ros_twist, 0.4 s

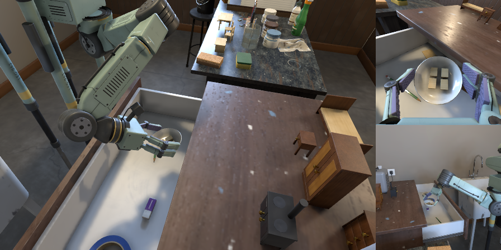R 598 -339 159, 66 50 -56, 68 -72 15, 98. Camera 738 -736 658, -13 68 -72, 97 23 4

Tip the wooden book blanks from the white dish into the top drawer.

twist: {linear: {x: 0.002, y: -0.087, z: -0.138}, angular: {x: -0.18, y: -0.38, z: 0.60}}
gripper: {position: 0.086}
